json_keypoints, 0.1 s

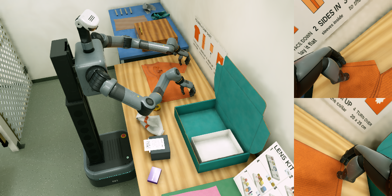R 655 -81 29, 0 0 -100, 98 -19 0, 30, tips 17 24 123, 26 70 125, 6 70 125, -15 71 121. L 750 267 29, -1 0 -100, -100 4 1, 30, tips 17 -24 124, 26 -71 125, 6 -71 125, -15 -71 121. Base. Camera 159 -1285 1214, 12 72 -69, 97 -22 -6
{"right": {"points": [655.5, -80.4, 148.6, 630.4, -76.2, 28.7, 679.4, -85.6, 28.5], "thumb": [16.7, 23.7, 123.1], "index": [25.6, 69.9, 125.1], "middle": [5.6, 70.3, 124.8], "ring": [-14.7, 70.8, 121.1]}, "left": {"points": [751.7, 267.3, 148.7, 725.1, 267.9, 29.1, 775.3, 265.8, 28.4], "thumb": [16.9, -24.0, 123.6], "index": [25.7, -70.7, 124.9], "middle": [5.6, -70.6, 125.0], "ring": [-14.7, -70.9, 120.9]}, "base": [0.0, 0.0, 0.000]}

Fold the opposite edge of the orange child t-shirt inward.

{"right": {"points": [655.3, -79.9, 143.4, 629.5, -75.4, 23.6, 679.3, -84.8, 23.2], "thumb": [16.8, 22.8, 123.3], "index": [25.5, 70.3, 124.4], "middle": [5.6, 69.9, 124.3], "ring": [-14.9, 70.7, 121.2]}, "left": {"points": [751.8, 266.1, 143.5, 725.8, 267.6, 23.7, 776.5, 264.8, 23.4], "thumb": [17.0, -22.9, 124.0], "index": [25.7, -70.2, 125.1], "middle": [5.6, -70.2, 125.0], "ring": [-14.9, -70.8, 121.0]}, "base": [0.1, 0.0, 0.000]}
